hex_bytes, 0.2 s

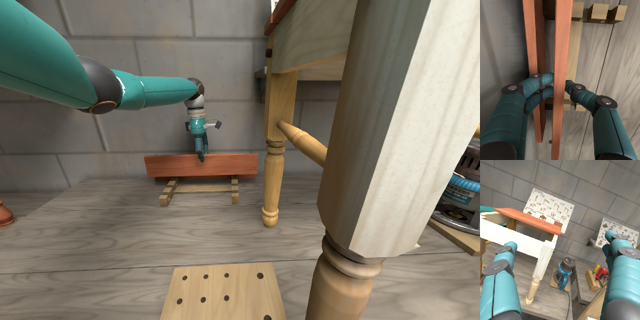R 476 -212 -107, -14 -5 99, 91 -40 11, 126, tips 0 -75 146, 12 74 147, -12 74 146. L -141 246 615, 5 100 0, 5 -1 -100, 10, tips 0 13 144, 12 -14 146, -12 -14 146. Base. Head 49 23. Camera 1056, 0 39 92, 100 0 0

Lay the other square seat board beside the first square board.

80080080080080080000880080080080080080080080080080B81C62080B7E181EFFF800800800800800800800800800800800800800800
